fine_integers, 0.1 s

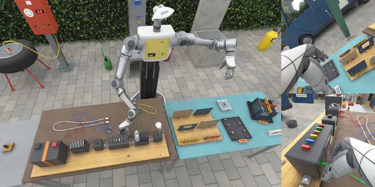R 715 -369 854, 52 7 -85, -3 -99 -10, 0, tips 18 39 122, 19 61 123, 7 49 68, -11 47 60. L 440 511 1243, 0 0 -100, -100 0 0, 104, tips 9 10 133, 25 -112 135, 6 -113 135, -11 -113 131. Base. Camera 1230 -308 2114, -61 9 -79, 14 99 1
71547,-36869,85355,-29370,941,-8231,8,1780,3897,12175,1908,6130,12255,701,4921,6763,-1100,4661,5997,43969,51092,124349,22200,-22196,8,10370,877,989,13310,2490,-11247,13484,647,-11256,13531,-1139,-11329,13127,0,0,0

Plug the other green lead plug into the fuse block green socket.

71884,-36879,85391,-29354,953,-8251,0,1980,5499,11426,2209,4681,11455,702,4919,6772,-1102,4657,6004,44056,51067,124322,22197,-22195,-9,10370,877,989,13310,2490,-11247,13484,647,-11256,13531,-1138,-11329,13127,21,-7,0
